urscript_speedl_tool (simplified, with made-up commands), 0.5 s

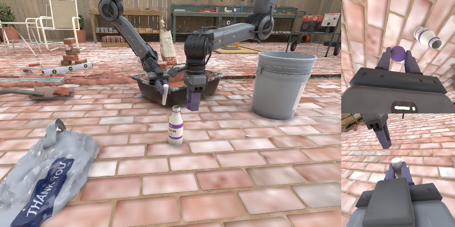R -20 264 788, 37 30 -88, -92 0 -38, 21. L 87 275 649, 0 100 0, -23 0 97, 39. Base. Camera 522, 1 43 90, 100 -1 0

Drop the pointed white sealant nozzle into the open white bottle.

right: speedl(in_tool([0.047, -0.066, 0.052, 0.13, 0.45, -0.03]), a=5)
right: rq_move(216)
left: speedl(in_tool([0.000, 0.000, 0.000, 0.00, 0.00, 0.00]), a=5)
left: rq_move(176)
set_base([0.000, 0.000, 0.000])
